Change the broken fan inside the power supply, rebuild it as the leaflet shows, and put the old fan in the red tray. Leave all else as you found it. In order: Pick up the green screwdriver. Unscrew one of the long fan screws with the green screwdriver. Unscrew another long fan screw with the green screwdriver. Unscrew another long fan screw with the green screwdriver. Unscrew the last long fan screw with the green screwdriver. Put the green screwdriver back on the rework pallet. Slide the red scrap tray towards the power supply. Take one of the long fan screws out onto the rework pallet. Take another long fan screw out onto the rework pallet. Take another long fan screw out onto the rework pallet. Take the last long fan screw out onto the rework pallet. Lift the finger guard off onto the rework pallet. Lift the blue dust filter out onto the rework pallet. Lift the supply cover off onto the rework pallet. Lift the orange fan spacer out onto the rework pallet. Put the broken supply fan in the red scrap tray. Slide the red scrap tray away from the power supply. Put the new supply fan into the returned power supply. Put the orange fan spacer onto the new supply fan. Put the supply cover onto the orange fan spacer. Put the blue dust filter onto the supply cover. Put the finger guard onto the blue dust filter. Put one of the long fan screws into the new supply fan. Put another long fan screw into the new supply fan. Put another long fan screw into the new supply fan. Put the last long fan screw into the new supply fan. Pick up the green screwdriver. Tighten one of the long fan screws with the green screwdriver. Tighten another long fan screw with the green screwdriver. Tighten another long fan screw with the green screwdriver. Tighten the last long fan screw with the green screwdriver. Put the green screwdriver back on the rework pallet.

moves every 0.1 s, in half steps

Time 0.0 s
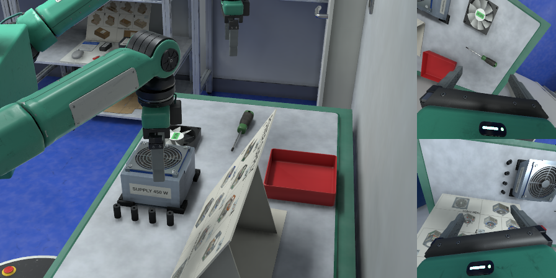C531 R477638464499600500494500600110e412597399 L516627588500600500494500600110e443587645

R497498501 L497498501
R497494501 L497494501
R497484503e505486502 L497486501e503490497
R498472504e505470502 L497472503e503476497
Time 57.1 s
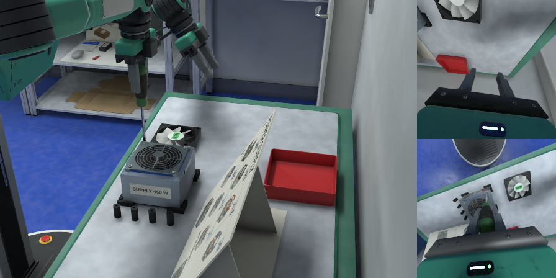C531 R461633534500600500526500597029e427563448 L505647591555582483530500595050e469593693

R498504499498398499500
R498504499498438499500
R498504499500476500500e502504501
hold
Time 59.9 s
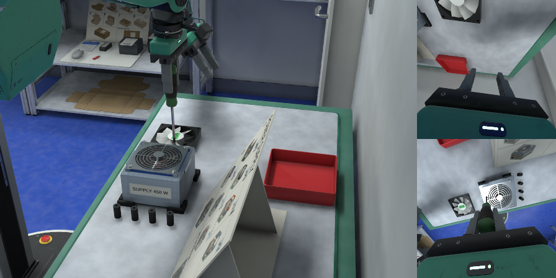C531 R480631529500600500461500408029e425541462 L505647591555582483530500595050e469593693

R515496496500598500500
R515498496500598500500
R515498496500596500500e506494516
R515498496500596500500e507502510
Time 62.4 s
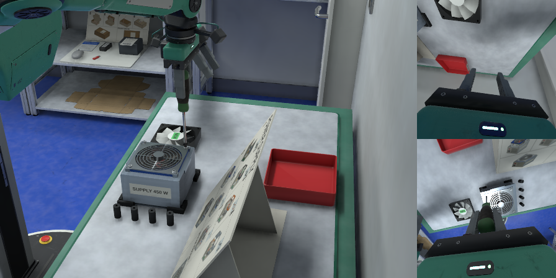C531 R486633528500600500481500402029e430550460 L505647591555582483530500595050e469594693

R496502498500392500500e507530484
R496502498500392500500
R496502498500392500500
R498502499500392500500e506530487
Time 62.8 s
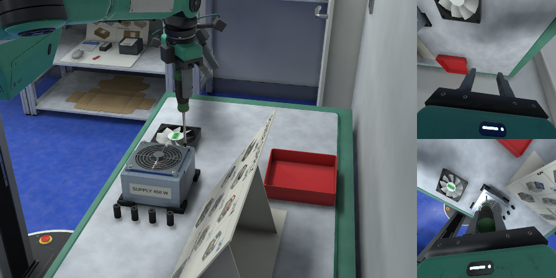C531 R486633528500600500559500419029e431556456 L505647591555582483530500595050e469593693

R498502499500392500500
R498502499500392500500
R498502499500392500500e506526492
R498502499500392500500
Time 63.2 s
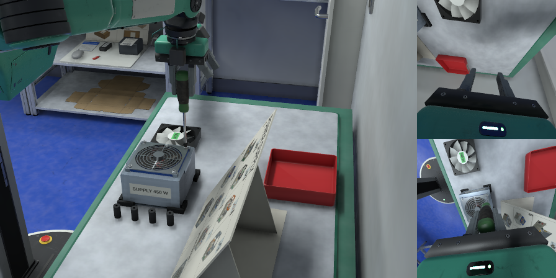C531 R486633528500600500597500478029e432561455 L505647591555582483530500595050e469593693

R498502499501392498500
R498500499501392498500e505524494
R498500499500392500500
R498500499500394500500
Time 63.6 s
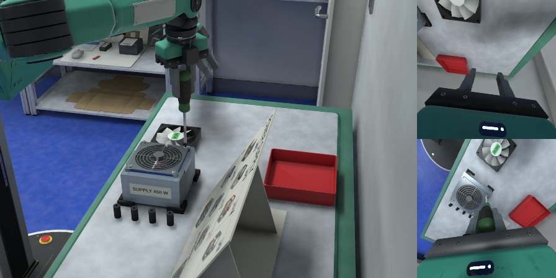C531 R486633528500600500576500565029e433566453 L505647591555582483530500595050e469593693

R498500499500392500500e504522495
R498500499501392498500
R497500501499394497500
R497500501498402499500e503516497
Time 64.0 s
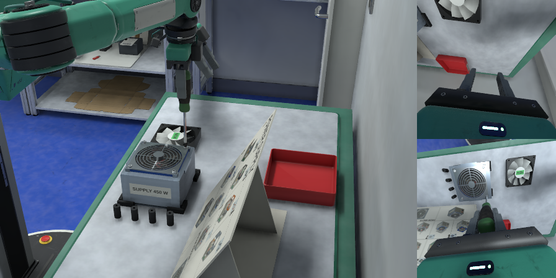C531 R486633528500600500506500600029e433571452 L505647591555582483530500595050e469593693

R498500499500440500500
R498502499500478500500
hold
hold
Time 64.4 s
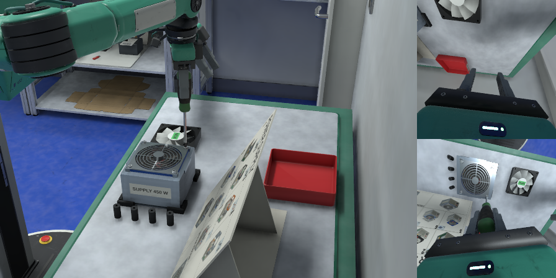C531 R486633528500600500487500599029e433572452 L505647591555582483530500595050e469593693

R497494501
R497488501500508500500
R498488499500546500500
R496494498501586498500e498486504
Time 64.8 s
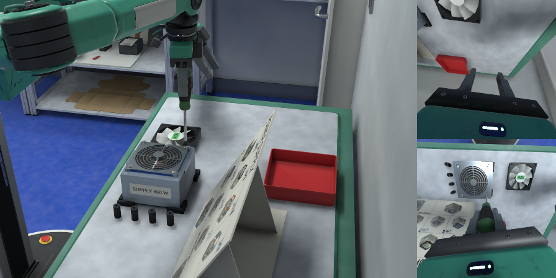C531 R487632528500600500511500599029e433570452 L505647591555582483530500595050e469593693

R496498498501604498500
R498498499502608501500e498480505
R498498499502608501500
R498496499500606500500
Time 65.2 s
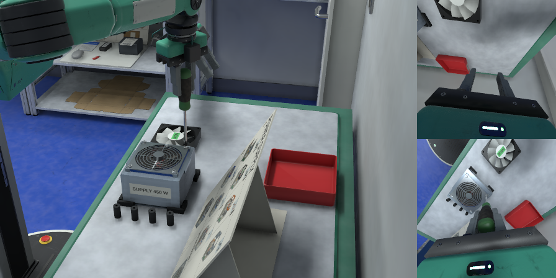C531 R487632528500600500574500567029e432566453 L505647591555582483530500595050e469593693

R496498498500606500500e498482505
R496498500503606499500
R496496500503608499500
R496498498500608500500e498478510
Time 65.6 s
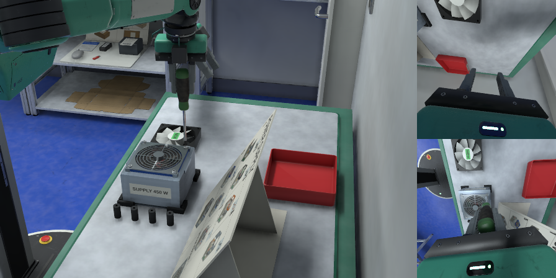C531 R486632528500600500600500492029e431562454 L505647591555582483530500595050e469593693

R498498499500606500500
R497496501500606500500e497476512
R496498500500606500500
R496498498500606500500
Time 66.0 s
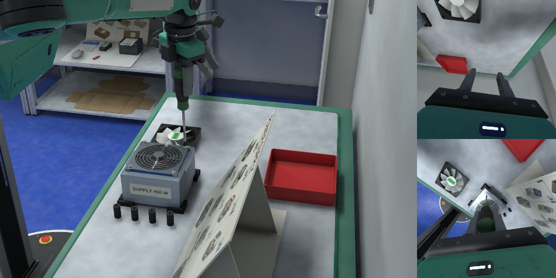C531 R486632528500600500554500416029e430556456 L505647591555582483530500595050e469593693

R498498499501606498500e496474514
R497498501503606499500
R497498501502606501500e496472518
R496498500500606500500
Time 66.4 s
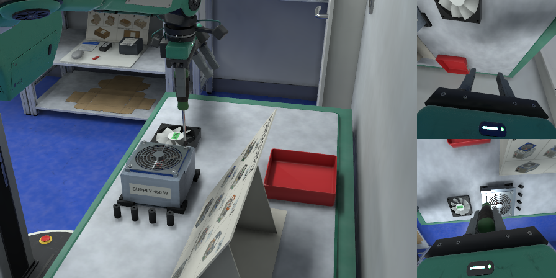C531 R486632528500600500475500403029e429550459 L505647591555582483530500595050e469593693

R497496501500608500500
R498498499500608500500
R498498499500606500500e497468527
R498498499500606500500
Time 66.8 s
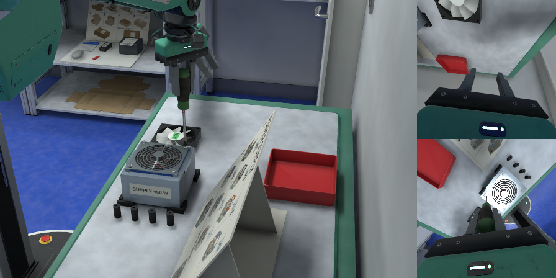C531 R486632528500600500412500452029e428543464 L505647591555582483530500595050e469593693

R497496501502608501500
R497498501502600501500
R498504499500560500500
R498510499500514500500
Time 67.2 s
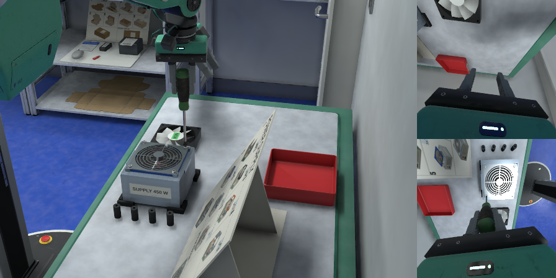C531 R486633528500600500400500507029e426537469 L505647591555582483530500595050e469593693

R497506497500458500500
R496504498500414500500e511530476
R496502498500396500500
R496502498500392500500
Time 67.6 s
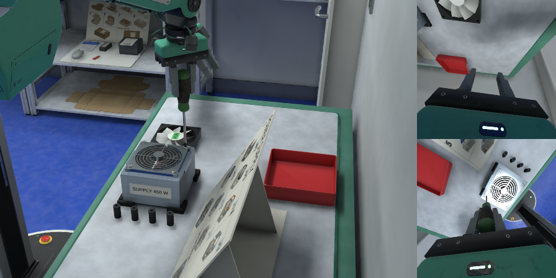C531 R486633528500600500415500447029e428542465 L505647591555582483530500595050e469593693

R497502497500392500500
R497502497500392500500e510538478
R497502497500392500500
R496502498500390500500
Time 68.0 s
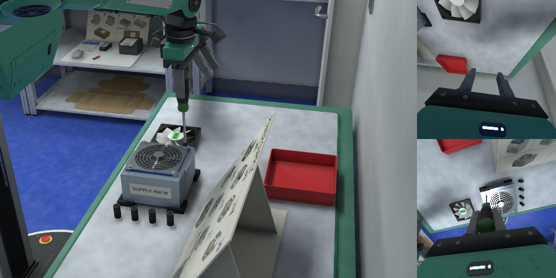C531 R486633528500600500481500402029e429549460 L505647591555582483530500595050e469593693

R498502499500390500500e509534484
R498502499500392500500
R498502499500392500500
R497502497500392500500e506530487
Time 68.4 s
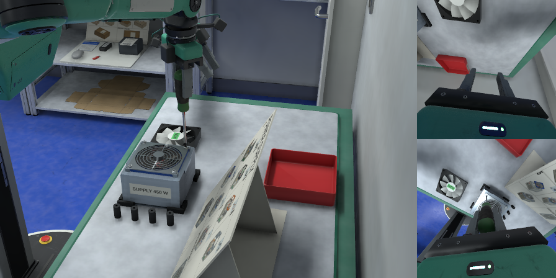C531 R486633528500600500559500419029e431556457 L505647591555582483530500595050e469593693

R497502497501390498500
R498502499500392500500
R498502499500392500500e508528493
R498502499500390500500
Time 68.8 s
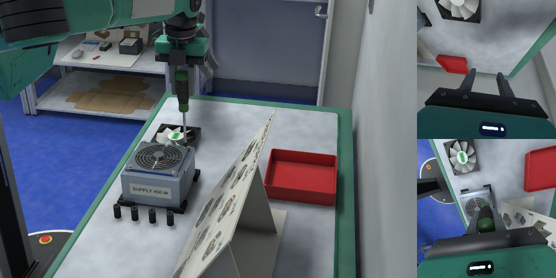C531 R486633528500600500599500487029e432561455 L505647591555582483530500595050e469593693

R498502499500390500500
R498502499500390500500e505524494
R498502499500390500500
R498502499500392500500
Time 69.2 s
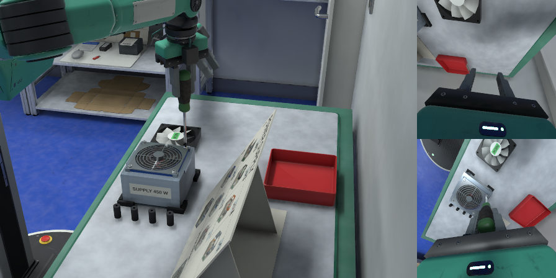C531 R486633528500600500577500564029e432566453 L505647591555582483530500595050e469593693

R498502499500390500500e506524496
R498502499500392500500
R498502499500392500500
R498502499500400500500e505520498
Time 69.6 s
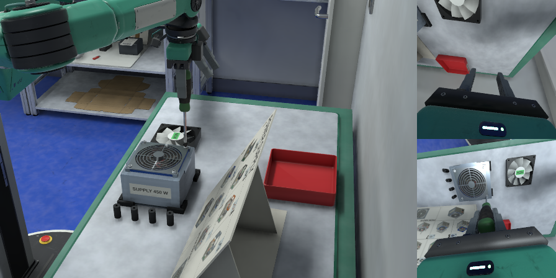C531 R486633528500600500506500600029e433570452 L505647591555582483530500595050e469593693

R498502499501438498500
R496502498501476498500
hold
hold
R497496501
